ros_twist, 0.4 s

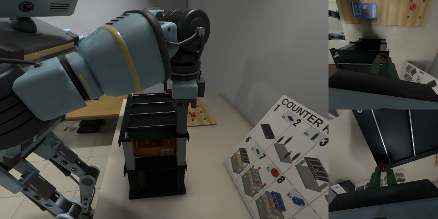R 615 -231 1071, 1 1 -100, -4 100 1, 17. L 574 8 1071, 1 0 -100, 100 -3 1, 17. Base. Camera 602 -588 1307, -7 87 -48, 100 7 -2

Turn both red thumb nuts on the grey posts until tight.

right_twist: {linear: {x: 0.000, y: 0.000, z: 0.000}, angular: {x: -0.01, y: 0.02, z: -2.04}}
right_gripper: {position: 0.017}
left_twist: {linear: {x: -0.001, y: 0.000, z: 0.000}, angular: {x: 0.01, y: 0.01, z: -2.05}}
left_gripper: {position: 0.017}
cmd_vel: {linear: {x: 0.000, y: 0.000}, angular: {z: 0.000}}
